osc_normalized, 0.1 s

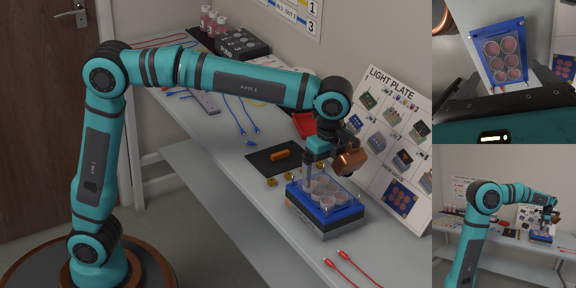R 606 -392 133, 0 0 -100, 99 11 0, 110. Base. Camera -118 -1504 1110, 30 77 -56, 93 -37 -2

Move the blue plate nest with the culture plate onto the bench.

[0.002, 0.002, -0.058, 0.001, 0.001, -0.007, -1.00, 0.000, 0.000, 0.000]
